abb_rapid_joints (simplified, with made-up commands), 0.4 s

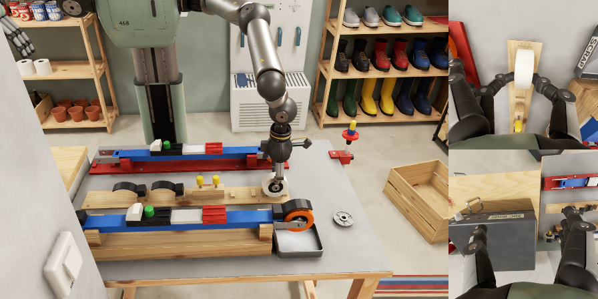R joints -24 146 35 99 -77 48 44, 504 -318 450, 0 0 -100, 0 100 0, 126, tips 0 -75 145, 23 74 147, 0 74 147, -23 74 147. L joints 91 32 -127 41 -65 28 -76, 655 451 85, -1 0 -100, 100 -1 -1, 22, tips 0 21 143, 23 -96 134, 0 -19 146, -23 -94 137. Torso joints 829. Base. Camera 1441 266 768, -81 3 -59, 4 100 -2
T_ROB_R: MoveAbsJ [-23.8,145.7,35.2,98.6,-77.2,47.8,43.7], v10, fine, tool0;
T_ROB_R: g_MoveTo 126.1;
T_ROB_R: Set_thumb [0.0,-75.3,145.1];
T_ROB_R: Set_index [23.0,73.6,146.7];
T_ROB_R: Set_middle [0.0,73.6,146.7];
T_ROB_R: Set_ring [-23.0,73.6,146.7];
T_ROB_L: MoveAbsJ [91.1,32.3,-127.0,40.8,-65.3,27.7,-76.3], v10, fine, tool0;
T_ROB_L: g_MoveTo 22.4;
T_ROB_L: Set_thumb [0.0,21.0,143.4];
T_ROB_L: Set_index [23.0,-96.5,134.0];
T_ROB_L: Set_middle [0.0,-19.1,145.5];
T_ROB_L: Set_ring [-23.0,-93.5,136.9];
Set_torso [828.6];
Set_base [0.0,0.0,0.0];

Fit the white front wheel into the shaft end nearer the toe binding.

T_ROB_R: MoveAbsJ [-23.8,145.7,35.2,98.7,-77.2,47.8,43.7], v10, fine, tool0;
T_ROB_L: MoveAbsJ [91.4,32.4,-126.9,41.2,-65.5,27.6,-76.3], v10, fine, tool0;
T_ROB_L: g_MoveTo 7.6;
T_ROB_L: Set_thumb [0.0,-13.4,125.0];
T_ROB_L: Set_index [23.0,-85.4,141.1];
T_ROB_L: Set_middle [0.0,29.9,111.6];
T_ROB_L: Set_ring [-23.0,-89.4,139.8];
